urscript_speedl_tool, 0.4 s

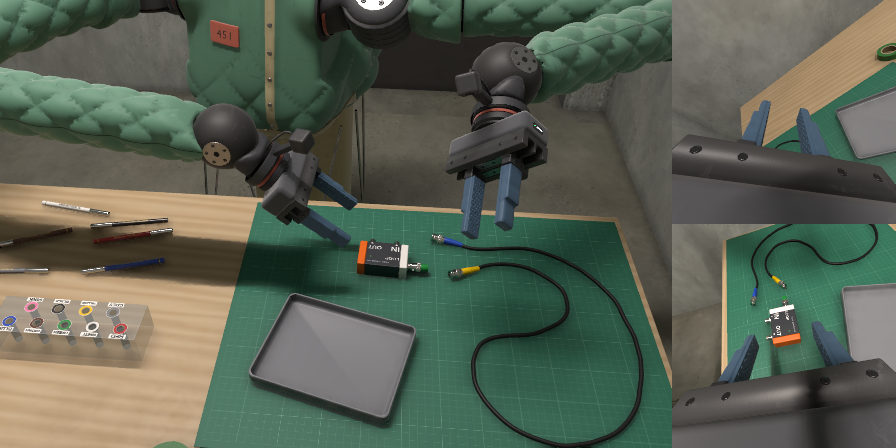R 12 633 686, 78 61 -12, -14 -2 -99, 70. L 168 485 521, -21 33 -92, -63 67 39, 36. Camera 725, 0 68 73, 100 0 0

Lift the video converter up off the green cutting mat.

speedl(in_tool([0.020, -0.004, 0.059, 0.02, -0.07, 0.03]), a=5) # right
rq_move(93) # right
speedl(in_tool([0.017, 0.038, 0.019, -0.04, 0.14, 0.27]), a=5) # left
rq_move(173) # left
